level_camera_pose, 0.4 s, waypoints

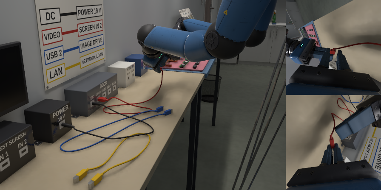R 53 289 1198, -56 71 -44, -53 -71 -47, 10. L 65 274 1143, 21 64 74, -54 71 -45, 25. Base. Camera 389, 0 33 95, 100 0 0
R513572550444571456447429453010 L516568536521564574446571455025 B500500500

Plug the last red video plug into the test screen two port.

R513572550444571456447429453000 L518574542522564574445571455025
